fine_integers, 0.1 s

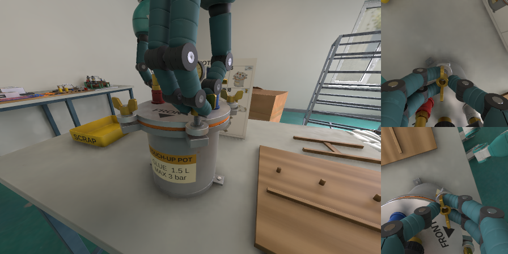R 337 44 193, 0 0 -100, -89 46 0, 5, tips 0 -13 145, 12 7 146, -12 11 147. L 493 161 191, 0 0 -100, 69 -72 0, 6, tips 0 12 145, 12 -11 147, -12 -11 146. Base. Head 13 24. Camera 198 21 223, 89 21 -41, 23 -97 0
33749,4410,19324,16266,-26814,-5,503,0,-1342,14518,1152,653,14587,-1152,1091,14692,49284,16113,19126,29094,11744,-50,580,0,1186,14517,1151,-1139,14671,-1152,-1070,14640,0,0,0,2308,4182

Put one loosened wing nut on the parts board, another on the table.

33809,3948,20693,16210,-26855,-6,0,0,-516,14238,1151,189,14373,-1152,296,14406,49539,16859,20227,29245,11366,-49,0,0,364,14194,1152,-425,14377,-1152,-459,14423,6,-15,-2,2308,4177
